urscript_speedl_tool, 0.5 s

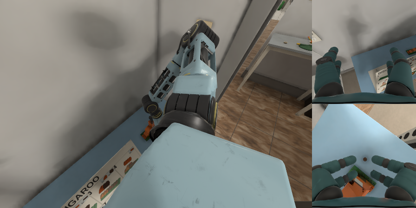R 59 606 334, 39 92 -3, -8 0 -100, 28, tips 19 -22 109, 19 22 109, -19 21 109, -19 -22 109. L -434 275 -149, -37 58 72, 88 -1 47, 112, tips 19 66 131, 19 -66 131, -19 -66 131, -19 66 131. Base. Head -67 50. Camera 713, 0 76 64, 100 0 0

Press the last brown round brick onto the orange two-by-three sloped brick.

speedl(in_tool([-0.026, -0.009, 0.119, 0.26, -0.01, -0.62]), a=5) # right
rq_move(192) # right
set_thumb([0.000, 0.000, 0.000]) # right
set_index([0.000, 0.000, 0.000]) # right
set_middle([0.000, 0.000, 0.000]) # right
set_ring([0.000, 0.000, 0.000]) # right
speedl(in_tool([0.000, 0.000, 0.000, 0.00, 0.00, 0.00]), a=5) # left
rq_move(0) # left
set_thumb([0.000, 0.000, 0.000]) # left
set_index([0.000, 0.000, 0.000]) # left
set_middle([0.000, 0.000, 0.000]) # left
set_ring([0.000, 0.000, 0.000]) # left
set_base([0.000, 0.000, 0.000])
set_head([0.00, 0.00])
